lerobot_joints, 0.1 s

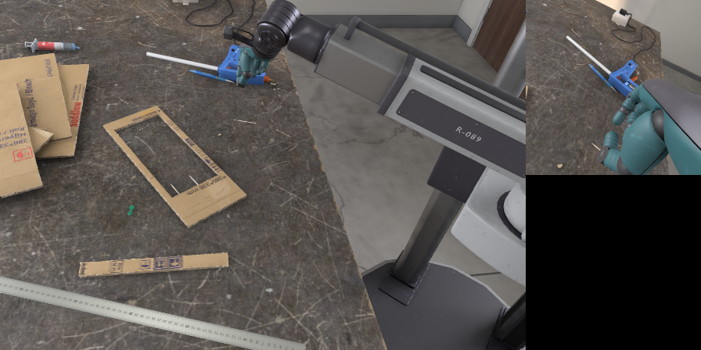R joints 78 102 120 -24 -74 69, 141 -690 130, 22 -16 -96, -77 -64 -7, 0, tips 18 35 104, 19 61 104, 6 36 87, -9 31 79, -18 32 71. Torso joints 506. Camera 855 -142 717, -60 -38 -70, -59 80 7
{"j1.pos": 77.8, "j2.pos": 101.6, "j3.pos": 120.2, "j4.pos": -23.9, "j5.pos": -74.4, "j6.pos": 69.1, "grip.pos": 0, "thumb_x.pos": 17.8, "thumb_y.pos": 34.6, "thumb_z.pos": 103.6, "index_x.pos": 18.5, "index_y.pos": 61.1, "index_z.pos": 103.8, "middle_x.pos": 6.2, "middle_y.pos": 35.9, "middle_z.pos": 86.7, "ring_x.pos": -8.5, "ring_y.pos": 31.0, "ring_z.pos": 78.6, "little_x.pos": -18.2, "little_y.pos": 32.4, "little_z.pos": 70.5, "t1.pos": 505.7}

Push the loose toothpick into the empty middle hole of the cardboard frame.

{"j1.pos": 76.5, "j2.pos": 101.2, "j3.pos": 140.0, "j4.pos": -29.7, "j5.pos": -82.5, "j6.pos": 70.9, "grip.pos": 0, "thumb_x.pos": 17.7, "thumb_y.pos": 34.5, "thumb_z.pos": 103.7, "index_x.pos": 18.7, "index_y.pos": 61.6, "index_z.pos": 103.7, "middle_x.pos": 6.1, "middle_y.pos": 35.9, "middle_z.pos": 86.8, "ring_x.pos": -8.6, "ring_y.pos": 30.9, "ring_z.pos": 78.3, "little_x.pos": -18.3, "little_y.pos": 32.9, "little_z.pos": 71.2, "t1.pos": 505.7}
